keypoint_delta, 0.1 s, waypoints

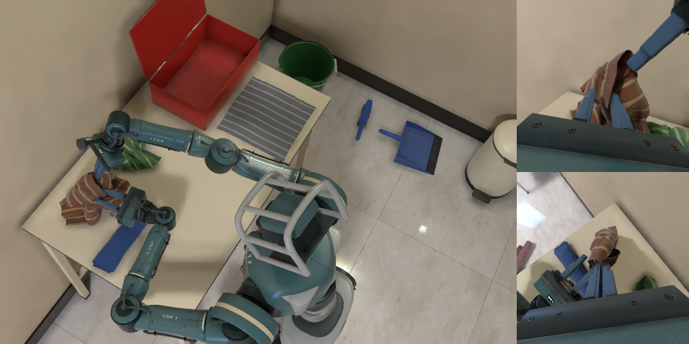R -371 1544 801, -38 88 -28, -59 0 81, 2. L -363 1612 755, -94 3 34, 34 0 94, 28. Base. Camera 1758, 6 88 47, 100 -7 0

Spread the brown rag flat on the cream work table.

R500500500502500497498500504 L504501504490502473509502525 B500500500
